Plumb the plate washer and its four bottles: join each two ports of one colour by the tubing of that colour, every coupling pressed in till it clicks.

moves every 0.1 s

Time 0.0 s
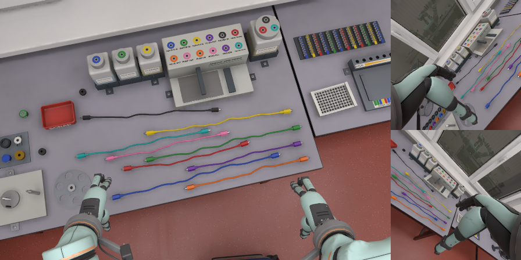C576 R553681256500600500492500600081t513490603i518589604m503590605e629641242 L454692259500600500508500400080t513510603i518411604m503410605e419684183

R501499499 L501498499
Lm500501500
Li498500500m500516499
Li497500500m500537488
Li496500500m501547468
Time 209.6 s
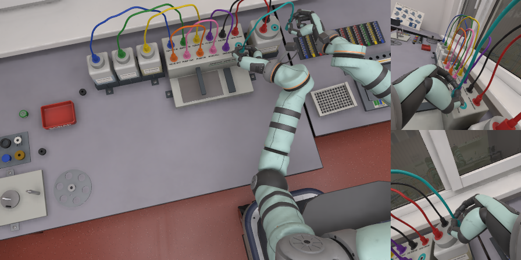C576 R565723388414544525530504595000t515532590i516547591m505537553e655717311 L536735377482544588597496522000t514469590i516454592m505462553e549728273

R479502509t501508496i501493496 L496502522t502492496i501508495
R485502503i501492496 L498502514t502491495i502509494
R491501501t501509495i501491495 L499501507500501500500
Rt501506497i500494497 Lt502492496i502508495
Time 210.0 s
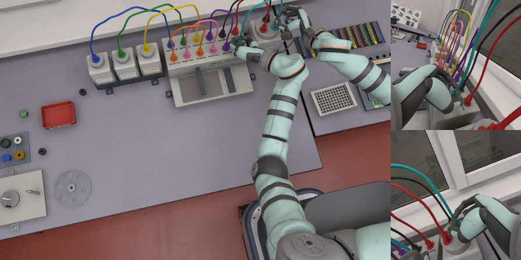C576 R558724391414544526530504595000t515533590i517546592m505537553e647713312 L534737384482544588598496522000t514468590i516454592m505462553e549723279

Rt500504498i499496498 L501498500t501495498i501505497e504499502
Lt501496499i500504498
L500498499
Lt501496498m500500501
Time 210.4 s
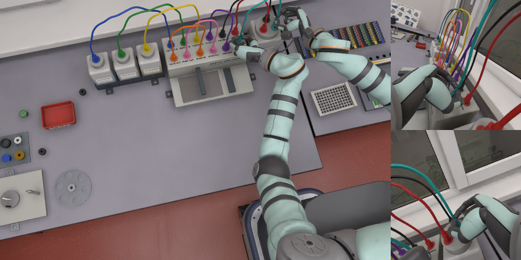C576 R558724391414544526530504595000t514532590i516547592m505537553e647713312 L534737384482544588598496521000t514469590i515454592m505462553e550723279

hold
hold
hold
R502500499 L501500497
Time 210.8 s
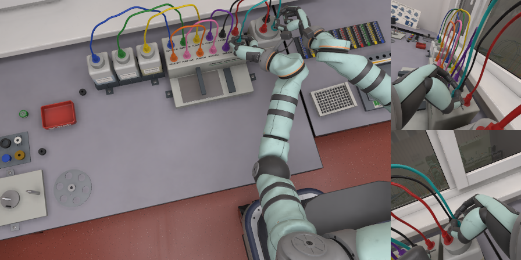C576 R558724391414544526530504595000t514532590i516547592m505537553e647713312 L534737384482544588598496521000t514469590i515454592m505462553e550723279

R503502499 L501503496
R502504499 L501504497
R501505499 L500505499e505499501
R501505499 L500505500e507499501
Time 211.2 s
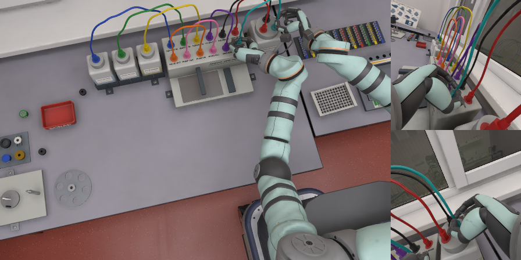C576 R559726391414543526530503595000t515532590i516547592m505537553e647713311 L534739384482543588598496521000t514469590i515454592m505462553e550724278

R501506499 L501505499e505499501
R500508499t501506497i501495497 L500507499t501495498i501506497e504499501
R500509500i501494497 L499508500t501494497e504499501
R500508501t500507497i501493496 L499507501t500493497i501508496m500500499
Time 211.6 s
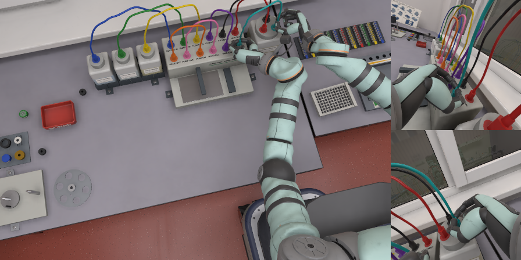C576 R559728391413543526530503595000t516532589i516547591m505537553e647713311 L534740383482543588598497521000t516469590i516454592m505462553e553724278

Rt500508497i501492496 L500506501t500492496i502508495
Rt500509496i502491495 Lt500491496i502509495
hold
Li500509495
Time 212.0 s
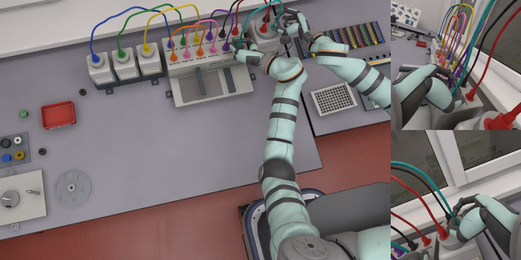C576 R559729391414543526530503595000t518533589i521546591m505537553e647714311 L535741384482543588598497521000t517468589i519454591m505462552e553724278

hold
hold
Rt498509497i495493496 L498506500
L498510500e505500500
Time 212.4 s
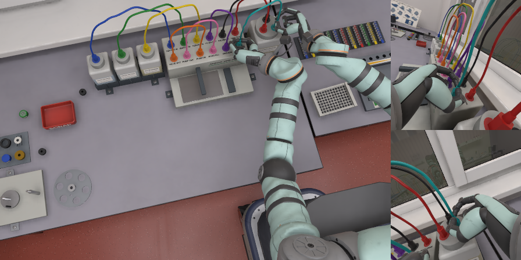C576 R559728391414543526530503595000t517533589i519547592m505537553e647714311 L534741384482543588598497521000t518468589i520454591m505462552e553724278

L498513500e509500500
R500505501i500491495 L499515500e507500500
R500509502 L499515501e503500501
R499513502 L498510501
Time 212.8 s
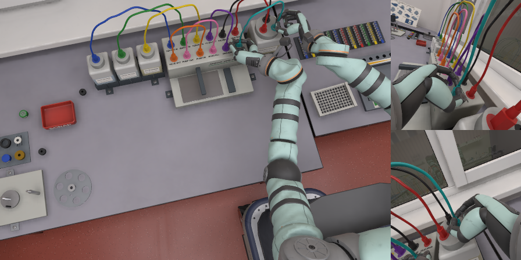C576 R559728391413543526530503595000t516533589i515547591m505537553e646713311 L535743384482543589598497521000t519467589i520454591m505462552e556723278

R499516501 L498503500
R500518501 L498497499e495502499
R501515501 L498496499e494501499
R502513500 Le497501500
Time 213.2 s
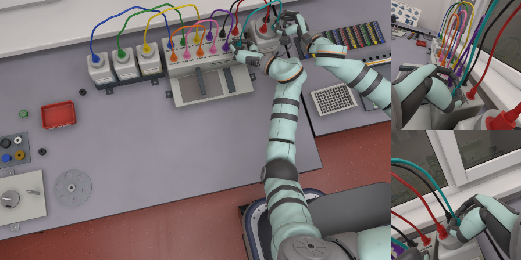C576 R558730391413543526530502595000t517533589i516547590m505537553e646714311 L534742384482544588598496521000t516468590i520455592m505462552e554723278

R502506500
R502500500 L499499500
R502499500
hold
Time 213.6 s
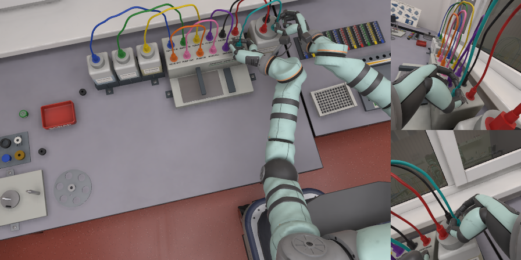C576 R559729391414544526530503595000t516532590i516546591m505537553e646714311 L534742384482544588598496521000t516468590i520455592m505462552e554724278

R501500499
R501500499
hold
Rt500506497i501495497m500500502 Lt499494497i497506496m500500502
R501500499t499499499i500501499m500499506 L500498499t499500499i496499498m500500505
Rt499495500i500505500 Lt499504501i497494500m500501508e496498503
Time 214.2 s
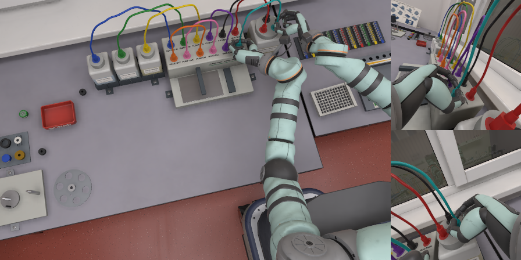C576 R559729391414543526530503595000t516532590i516547591m505537554e647714310 L534742384482544588598496522000t516469590i518454592m505462553e554724277

Rt499494500i499505500 Lt499505501i498494500m500501507
Rt499495501i499504501m500500502 Lt499505501i498494500m500500505
R501498499m500500504 Li499498500m500500503
Rt500499500m500499503 Lt500501500
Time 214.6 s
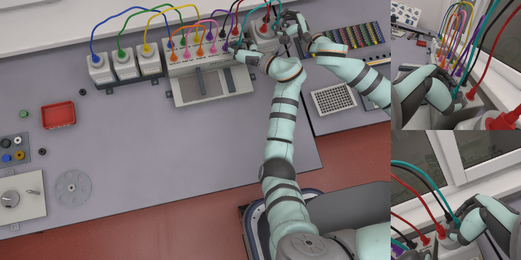C576 R559730391414544526530504595005t515526590i515552592m505536560e647714310 L534742384482544588598496522006t514474591i515447591m505463562e553724278

Rm500500502
R501498499t500501500i500499500m500501501 L500498498t500499500
R503496498 L500497496e496501500
R509493496 L502494490e493505495
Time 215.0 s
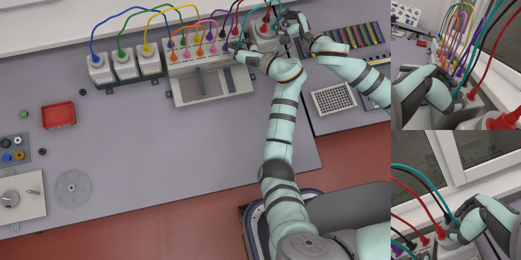C576 R560729391414544526530504595005t515527590i515552592m505537562e647715310 L534741383482544588598496522005t514473591i515448591m505464563e553725277

R516490492e518504501 L503491481e492509488
R523487485e527509497 L506486470e492515480
R528487476 L508483462e495518474
R525490465 L508486462e500516474
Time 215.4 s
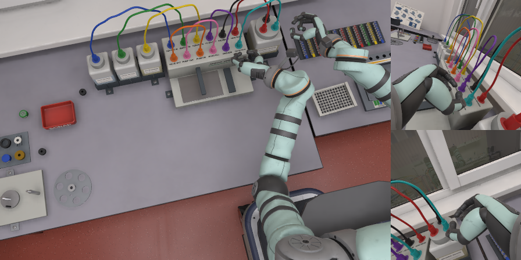C576 R571724383414544526530503595005t515527590i515552592m505537562e659720308 L537736369482544588598496521005t514473591i515448591m505464563e550731268

R518493458 L507488468e499512479
R511496463 L504493480e498506488
R506499474 L501497491
R502500486
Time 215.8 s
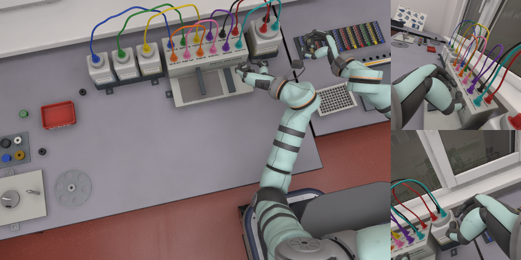C576 R575723370414544526530503595005t515527590i515552592m505537562e666727300 L539733362482544588598496521005t514473591i515448591m505464563e550735261

hold
hold
hold
hold
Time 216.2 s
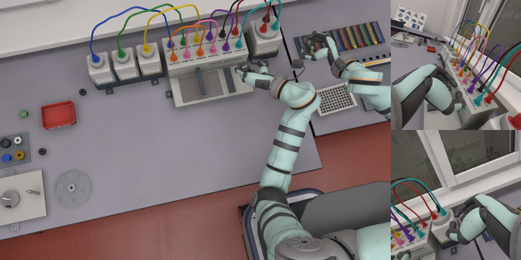C576 R575723369414543526530504595005t515527590i515552592m505537562e666728299 L539733362482544588598496521005t514473591i515448591m505464563e550735261

hold
hold
hold
hold
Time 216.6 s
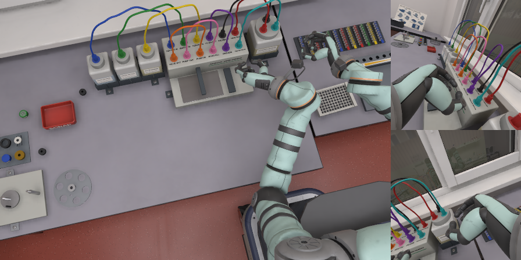C576 R575723369414543526530504595005t515527590i515552592m505537562e666728299 L539733362482544588598496521005t514473591i515448591m505464563e550735261

done
